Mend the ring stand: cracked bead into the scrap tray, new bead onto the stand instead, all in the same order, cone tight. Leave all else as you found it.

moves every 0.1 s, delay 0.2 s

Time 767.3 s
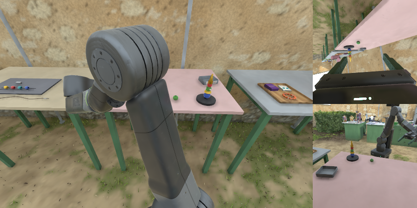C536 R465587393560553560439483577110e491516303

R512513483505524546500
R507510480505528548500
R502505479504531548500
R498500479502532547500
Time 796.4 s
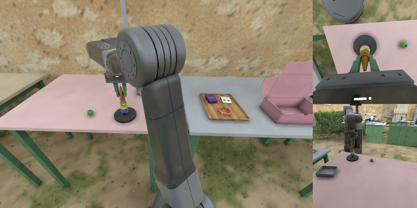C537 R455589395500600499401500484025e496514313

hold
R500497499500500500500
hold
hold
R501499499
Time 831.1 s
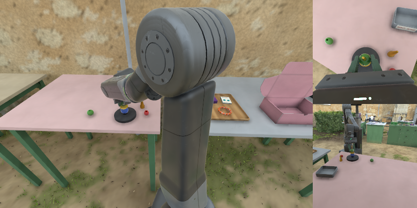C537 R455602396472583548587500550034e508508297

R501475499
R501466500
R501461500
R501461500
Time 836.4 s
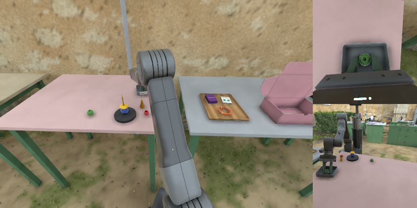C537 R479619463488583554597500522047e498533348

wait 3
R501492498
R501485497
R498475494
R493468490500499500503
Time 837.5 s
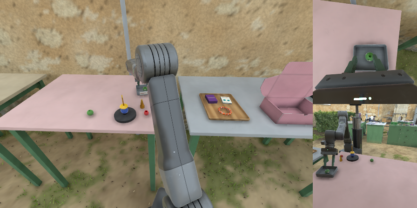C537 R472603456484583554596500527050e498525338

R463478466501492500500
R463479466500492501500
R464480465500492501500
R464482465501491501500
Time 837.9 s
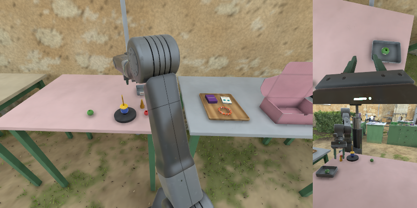C537 R456594441478582552592500539050e497519326

R464489465501491501500
R464497466500492500500
R463505466500492500500
R463511465501492501500
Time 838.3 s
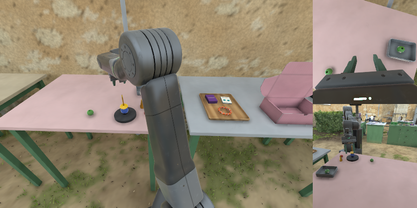C537 R440589426471582550587500550050e495515317

R463515465501492501500
R463516465501491501500
R463517465500491501500
R465517466500492501500
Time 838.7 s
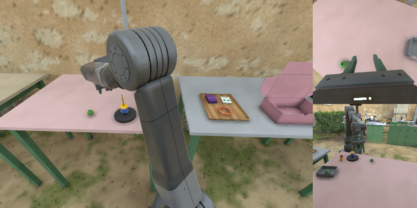C537 R423596411464581547580500561050e491515312

R469518471501493501500
R474519477501494500500
R482520485500496500500
R489519493
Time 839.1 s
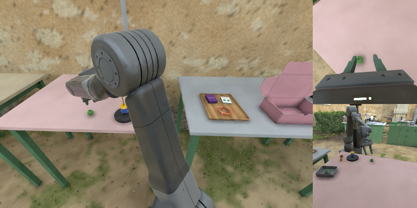C537 R409604399459580544573500569050e486516309

R496514498500499501500
R499509500
R501504500
hold
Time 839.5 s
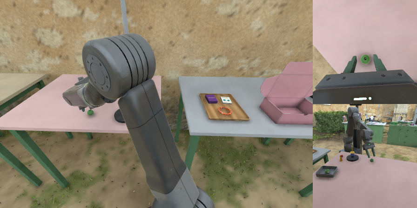C537 R406611397458580543571500570050e483518311

hold
hold
R500499500
hold
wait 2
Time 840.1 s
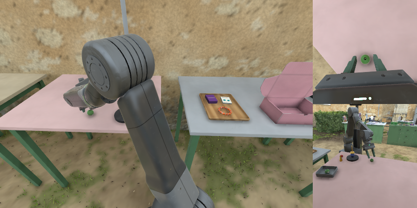C537 R405611397458580543571500570050e482518311

hold
hold
R502500501
hold
R501499500
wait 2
R500502500
R500505500
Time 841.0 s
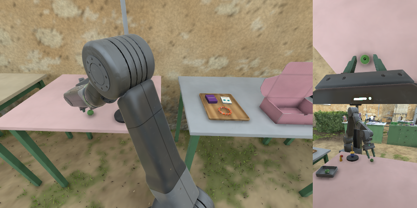C537 R406611398458580543571500570050e482518311

R500509500
R500513500
R499515501
R499514501
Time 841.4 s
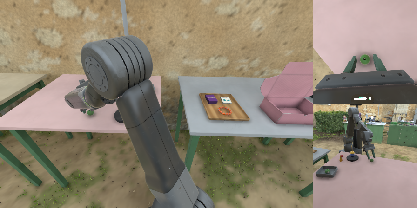C537 R405615398458580543571500570050e481519313

R499510500
R500506500
hold
R501500500
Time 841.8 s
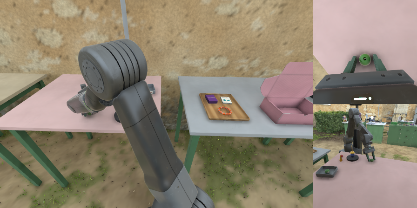C537 R405620398458580543571500570050e478521314

R501500499500500500480
hold
R500499500
hold
hold
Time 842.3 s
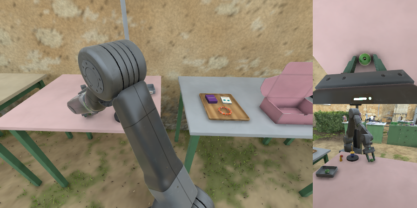C537 R405620398458580543571500570042e478521315

hold
R501499499500500500494
hold
hold
R501499500
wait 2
R501495500
R501490499
R504482499
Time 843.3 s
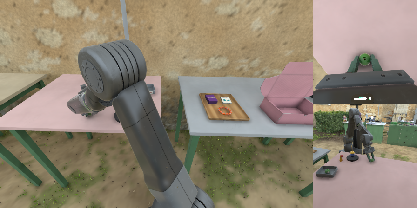C537 R405620398458580543571500570035e478521314

R509476499500501500500
R519472499500503500500
R530471499500504500500
R539471499500505500500
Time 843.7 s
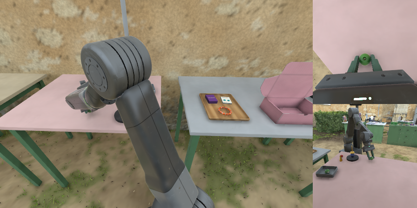C537 R407612398458580543572500569035e484517310

R544472499500507500500
R546472499500507500500
R546472498500507499500
R546472498500507499500
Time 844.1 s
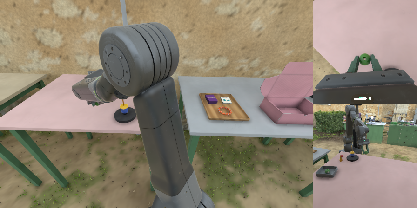C537 R425599397462580547578500563035e498511302

R545473499500507500500
R542475499500506500500
R538479498500505500500
R528487499500504500500
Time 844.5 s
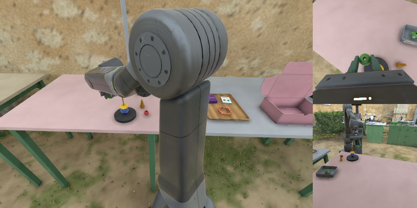C537 R444587397467580550584500555035e510507293

R517495500500503499500
R508501500
R503503499
hold
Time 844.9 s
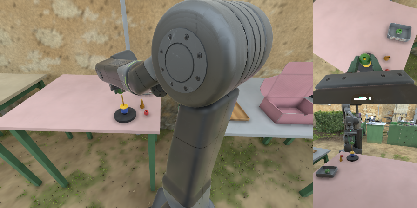C537 R454583397470580552587500550035e514506290

hold
R500500500
hold
hold
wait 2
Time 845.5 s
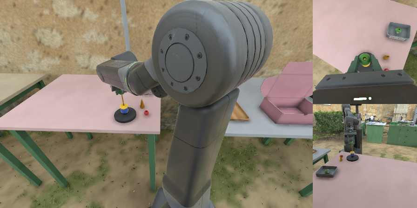C537 R455584397470580552587500550035e514506290

hold
R500501499
R500502499
R500503499
R501503499
R501502500
R501502500
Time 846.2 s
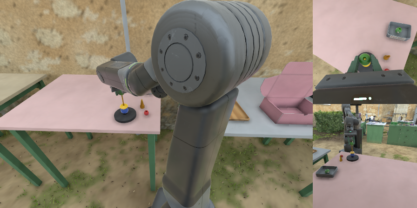C537 R454585396470580552587500550035e514506290

R501503500
hold
hold
hold
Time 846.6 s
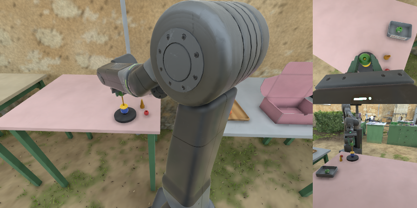C537 R455586396470580552587500550035e513506290

R500505499
R500512499
R501521499
R501527500
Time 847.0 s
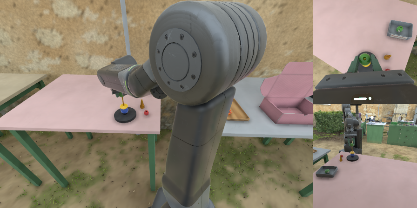C537 R454589396470580552587500550035e512507291

R501526500
R501521500500500501500
R501513499
R501506499
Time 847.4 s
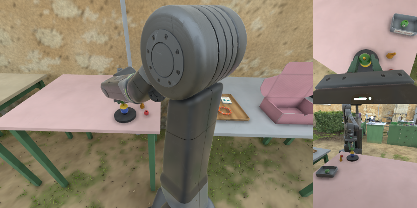C537 R455600396470580552587500550035e509507295

hold
R501500500
hold
hold
R500500500500500500512
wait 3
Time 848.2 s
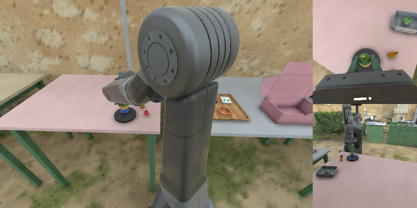C537 R454602396470580552587500550035e509507296

hold
hold
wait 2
R503495497
R505490493
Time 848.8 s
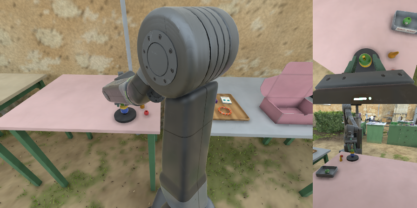C537 R454602396470580552587500550047e509507296

R510485489500501500500
R516483489499502500496
R527492494498505499500
R536504500498507499500
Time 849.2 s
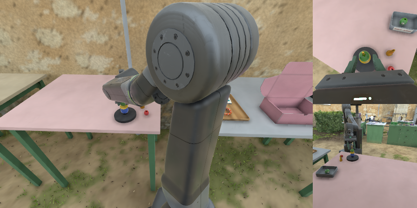C537 R459596393470580552587501549047e514506290

R542513506497509498500
R544518509497510498500
R539521509498509499500
R530521508498508499500
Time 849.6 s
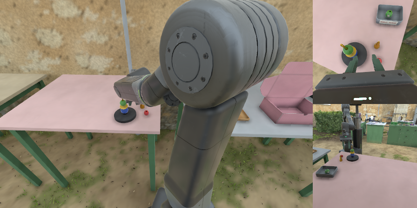C537 R476601395479583552593500537043e516506289

R519520506
R510519505499502499500
R504514503
R501509501500501500500
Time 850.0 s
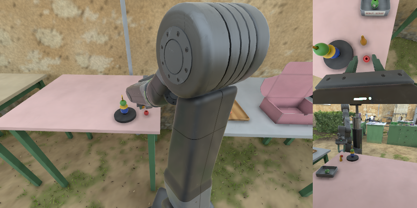C537 R485610397484584551595500530043e514507295

R500503500
hold
hold
hold
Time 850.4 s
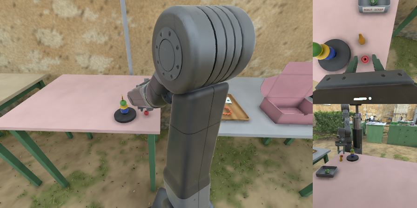C537 R485613398484584551596500529043e513507297

hold
R500503500
R500507500
R500513501
R500517501
R499514501501500500500
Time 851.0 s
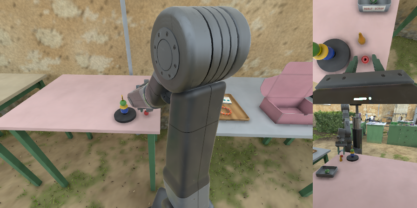C537 R485616398484584551596500529043e512508299

R500509501
hold
hold
hold
